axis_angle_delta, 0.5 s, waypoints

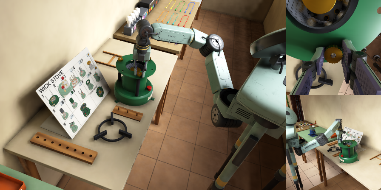R 707 21 238, 0 -1 -100, -84 -55 0, 28. Base. Camera 174 835 959, 38 -63 -67, -80 -59 10

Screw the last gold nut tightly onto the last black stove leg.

position: 0.0 0.1 0.0; rotation: 0.03 -0.02 -1.00 14.1; gripper: 0.0
base: 0.0 0.0 0.0
